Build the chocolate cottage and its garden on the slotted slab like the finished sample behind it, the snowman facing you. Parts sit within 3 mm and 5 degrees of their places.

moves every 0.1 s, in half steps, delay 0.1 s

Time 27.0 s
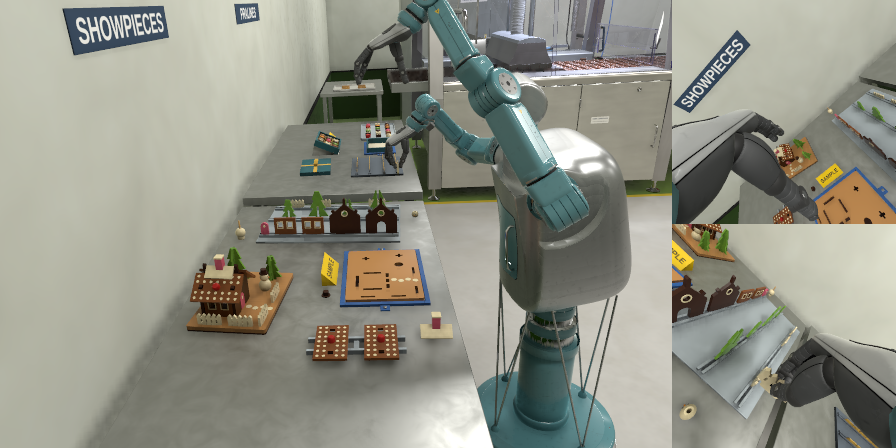C523 R546641694500600500400500504001t515538624i521555626m505554625e617639723 L527553592494600500600506496096t515512623i521394624m504394625e590561562

R499502480e507476507
R498504462498500498500e501470506 Le500500500
R498510438497500496500
R497516419495500493500
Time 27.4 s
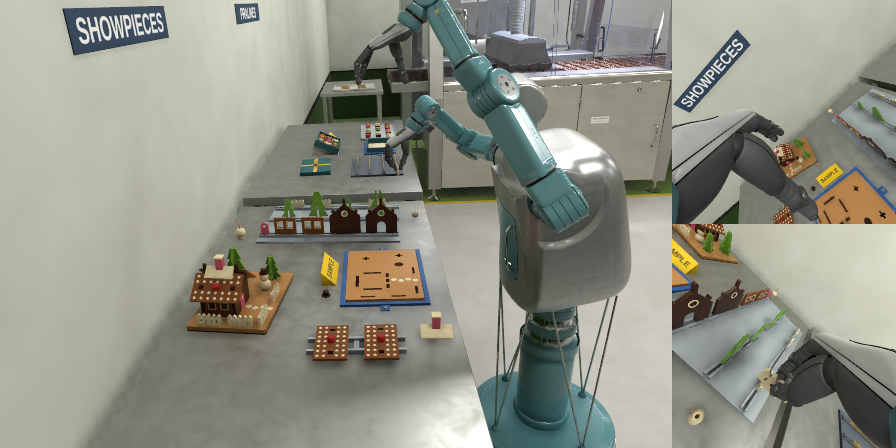C523 R545641689501600499400501504001t516538624i520555625m505554625e618635724 L527553592494600500600506496096t515512623i521394624m504394625e589561561

R497522405495500493500
R496524395495500493500e410520470
R495526391495500493500e414502469
R497524391495500493500e415490465 Le500500498
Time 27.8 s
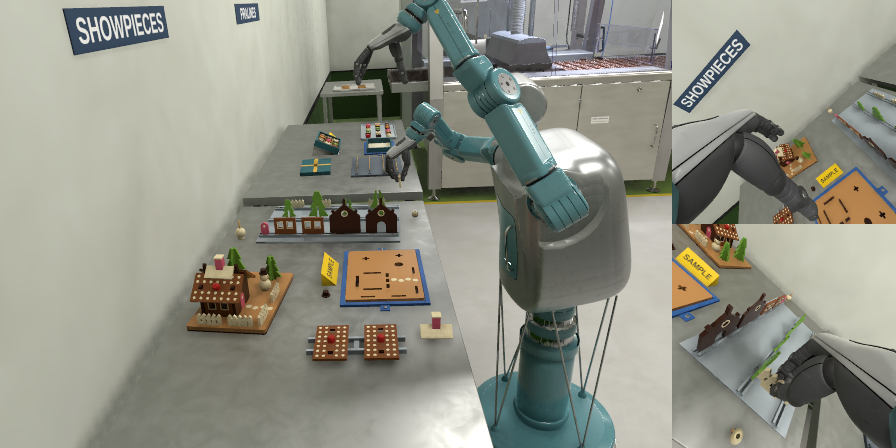C523 R545646669506600496400506504001t516538624i520555625m505554625e604636721 L527553592494600500600506496096t515512623i521394624m504394625e590561562

R497526391495500493500e417488460
R497526393495500493500e420482454 Le503500504
R495526393493500493500e423476449
R497526391493500491500e426470445 Le505498503
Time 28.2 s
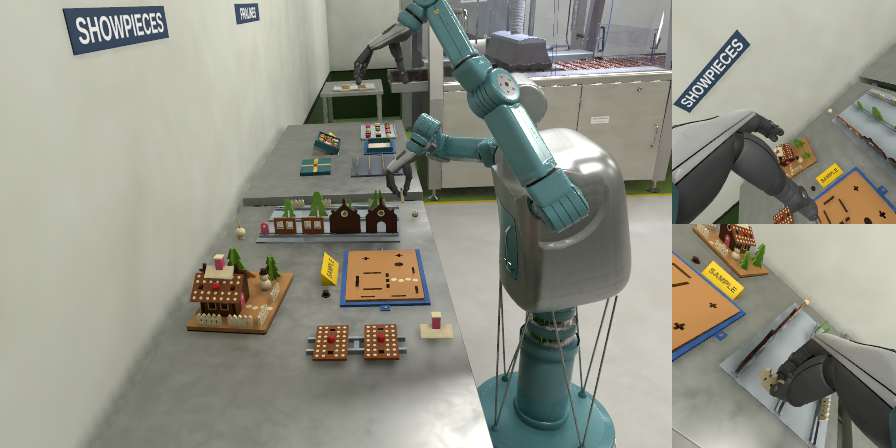C523 R544651646511599493401511504001t516538624i520555625m505554625e587633712 L527553592494600500600506496096t515512623i521394624m504394625e589561561

R497528391494500491500e428468439
R495528393495500493500e430478428
R495526393495500493500e435482423
R497526393495500493500e441492418
